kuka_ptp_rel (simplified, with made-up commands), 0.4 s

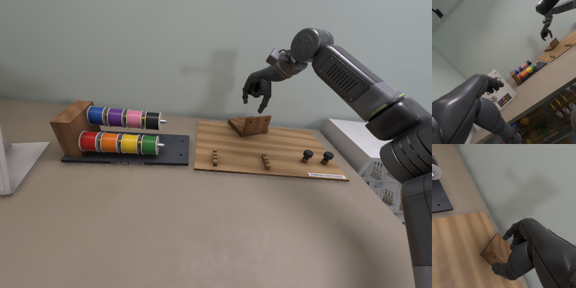R joints 128 52 -89 63 94 -72 -2, 689 -394 944, 4 0 -100, 97 23 3, 33, tips 15 14 124, 15 81 125, 6 43 75, -10 40 66, -21 39 60. L joints 150 109 -38 128 136 -97 22, 200 330 1066, 45 -21 -87, -79 37 -50, 96, tips 15 12 123, 21 -106 124, 4 -106 125, -13 -107 122, -28 -104 102. Torso joints 99. Base. Head -24 20. Camera 239 -38 1173, 71 -39 -59, -39 -91 13

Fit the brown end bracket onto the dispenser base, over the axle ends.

R: PTP_REL {A1 -2.65, A2 5.10, A3 -0.87, A4 3.93, A5 -5.85, A6 5.17, A7 8.53}
R: GRIP(36.2)
L: PTP_REL {A1 -0.01, A2 0.01, A3 -0.05, A4 0.01, A5 -0.02, A6 0.03, A7 -0.03}
